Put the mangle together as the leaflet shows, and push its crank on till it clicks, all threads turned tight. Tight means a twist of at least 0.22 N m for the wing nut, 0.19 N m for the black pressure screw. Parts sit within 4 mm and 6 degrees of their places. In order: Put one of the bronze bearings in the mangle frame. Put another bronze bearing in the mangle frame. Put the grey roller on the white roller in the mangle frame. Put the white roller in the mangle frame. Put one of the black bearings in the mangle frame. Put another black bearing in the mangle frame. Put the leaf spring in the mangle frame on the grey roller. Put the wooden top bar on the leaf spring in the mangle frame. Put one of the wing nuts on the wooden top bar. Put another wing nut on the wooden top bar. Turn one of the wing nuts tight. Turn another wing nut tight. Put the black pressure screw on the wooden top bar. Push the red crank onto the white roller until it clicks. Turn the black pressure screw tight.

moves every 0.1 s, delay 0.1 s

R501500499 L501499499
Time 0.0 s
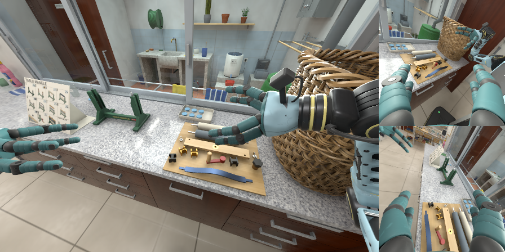C540 R521546314424539553540462584112t519434631i519566631m481566631r481434631e607585274 L431553298587527541548464420112t519566631i519434631m481434631r481566631e387602233

R501497499 L501497499
R501490499e500491500 L501490499e500491500
R500481499e500481500 L500481499e500482500
R500472498e500473501 L500472498e499473501
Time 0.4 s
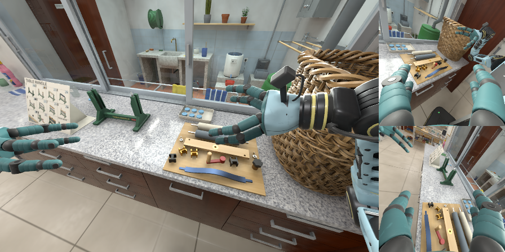C540 R521545314424539553540463584112t519434631i519566631m481566631r481434631e607585274 L431552298587527541548464420112t519566631i519434631m481434631r481566631e387601233

R500467498e499468504 L500467498e497469502
R501468498e499469503 L501468498e497469502
R501470499e500472501 L501470499e499471501
R501474499e500475498 L501474499e501474499
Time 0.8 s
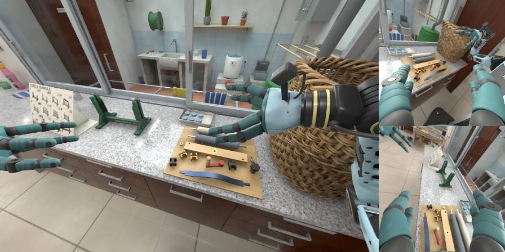C540 R521544314425539553540463584112t519434631i519566631m481566631r481434631e607584275 L431551298587527541548464420112t519566631i519434631m481434631r481566631e386600234

R501480499e501480495 L501480499e504478497
hold
hold
L500498498
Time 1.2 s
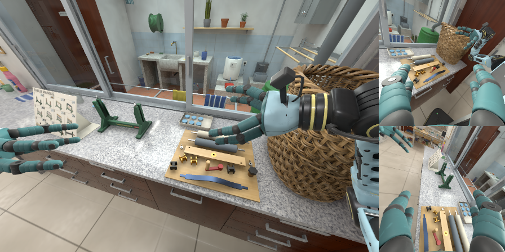C540 R521546314424539553540462584112t519434631i519566631m481566631r481434631e607586274 L431553298587527541548464420112t519566631i519434631m481434631r481566631e387602233

hold
R500499499
hold
hold
Le505505510
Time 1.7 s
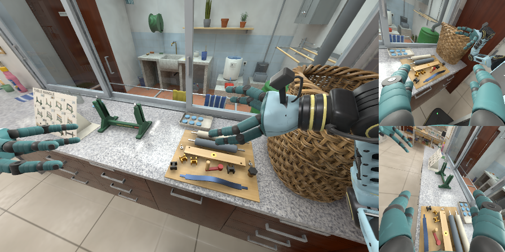C540 R521546314425539553540463584112t519434631i519566631m481566631r481434631e607585274 L431553298587527541548464420112t519566631i519434631m481434631r481566631e387602233

Le513513524
Le520518537
Le525518545
Le529516549
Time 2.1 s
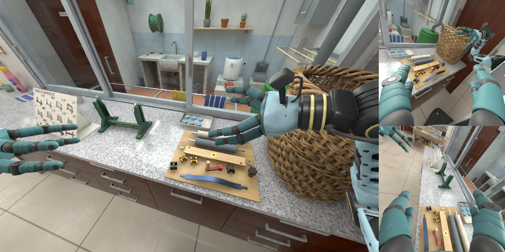C540 R521546314425539553540462584112t519434631i519566631m481566631r481434631e607585274 L431553298587526541548464420112t519566631i519434631m481434631r481566631e393607243

Le531512551
Re507494495 Le527507544
Re519482486
Re529470477 L501499499
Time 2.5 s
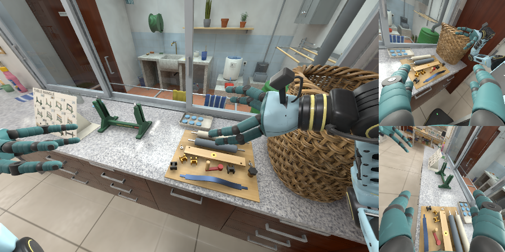C540 R521546314425539553540463584112t519434631i519566631m481566631r481434631e609583272 L431553298587526541548464420112t519566631i519434631m481434631r481566631e401610256

Re532462471
Re529458469
Re525459469
R500498499499499502500e519465473 L500500499499500499500t500492500i500508500m500508500r500491500e503500503
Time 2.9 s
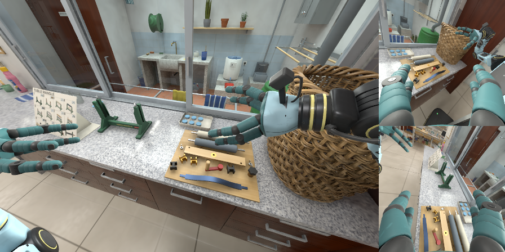C540 R521546314425539553540462584112t519434631i519566631m481566631r481434631e619571263 L431553298587527541548464420112t519566631i519434631m481434631r481566631e402610257

R497494498497498506500e510479484 L502500499496501496500t500488500i500512500m500512500r500488500e506501507
R492489495494497511500 L503499499490502492500t500488500i500512500m500512500r500488500
R486480491489494519500 L506499500482505486500t500489500i500511500m500511500r500489500
R480471485483490528500 L507498500474507480500t500489500i500511500m500511500r500489500
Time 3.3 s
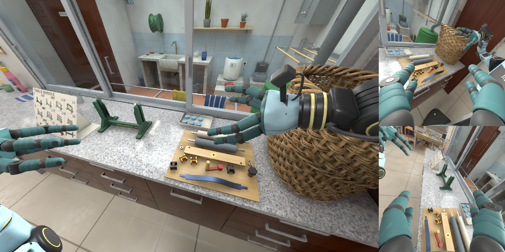C540 R519543313420534549541472587112t519434631i519566631m481566631r481434631e621566260 L432552298590524537543453423090t519553631i519446631m481446631r481554631e403610259

R475461479476487537500 L510497500464511475500t500489500i500511500m500511500r500489500
R474452475471484544500 L512496500456514471500t500489500i500511500m500511500r500489500
R478445473466482549500 L514494501450518470500t500489500i500511500m500511500r500489500
R485441475462480551500 L514494502446521471500t500489500i500511500m500511500r500489500
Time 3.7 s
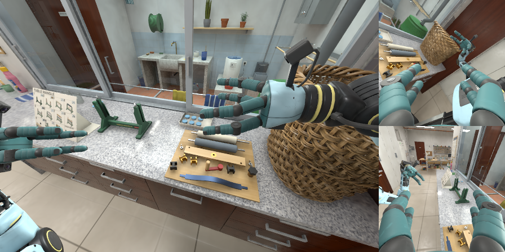C540 R511531306406511531532508594112t519434631i519566631m481566631r481434631e617573266 L436551298598510519519419444068t519541631i519457631m481457631r481543631e405612256

R496441481460479551500 L514492503445524473500t500495500i500510500m500510500r500490500e508506496
R506442488458479550500 L513490506445527475500t500495500i500505500m500505500r500495500
R516445497457479550500 L512484513445528475500t500499500i500501500m500501500r500499500
R524450506456479549500 L510479521446528474500t500491498i500510498m500510498r500490498
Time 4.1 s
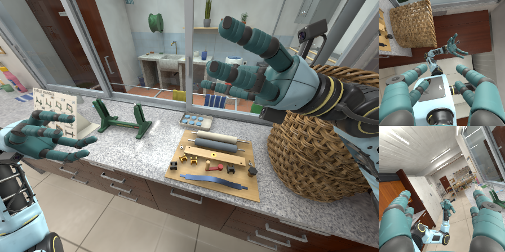C540 R510511300407467515493557582112t519434631i519566631m481566631r481434631e612582270 L440548299598483493483401502050t519533631i519466631m481466631r481533631e407614255

R532457516456480549500 L508474532446526472500t500498499i500504499m500504499r500496499
R539464526456481549500 L505470543446524471500i500502500m500502500r500499500
R546475535456482550500 L502468554445522469500t500503501
R550485542456483551500 L501470563444521468500
